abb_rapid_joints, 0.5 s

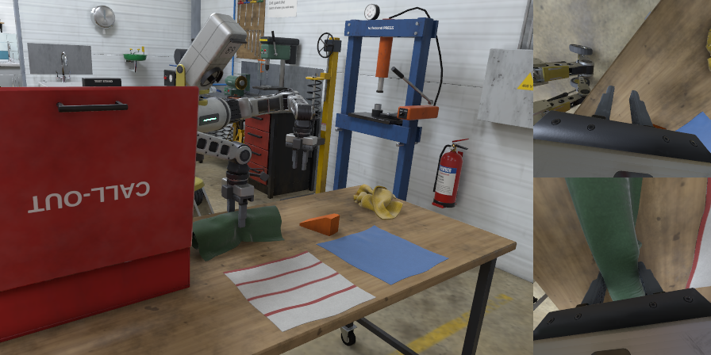R joints 107 54 -119 122 -90 72 3, 365 -211 71, 0 0 -100, 89 -45 0, 51. L joints 106 63 -103 122 97 -88 -32, 366 244 144, 0 0 -100, 100 0 0, 28. Torso joints 371. Base. Camera 999 -1259 573, -44 85 -28, 88 47 5
T_ROB_R: MoveAbsJ [107.1,53.9,-119.4,122.4,-89.8,71.6,2.7], vmax, fine, tool0;
T_ROB_R: g_MoveTo 51.4;
T_ROB_L: MoveAbsJ [106.0,63.2,-102.6,122.3,97.0,-87.6,-31.6], vmax, fine, tool0;
T_ROB_L: g_MoveTo 28.1;
Set_torso [371.0];
Set_base [0.0,0.0,0.0];

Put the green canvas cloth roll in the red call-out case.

T_ROB_R: MoveAbsJ [109.4,54.5,-117.6,122.9,-86.9,74.3,2.1], vmax, fine, tool0;
T_ROB_R: g_MoveTo 42.1;
T_ROB_L: MoveAbsJ [105.9,63.3,-102.6,122.4,96.9,-87.5,-31.6], vmax, fine, tool0;
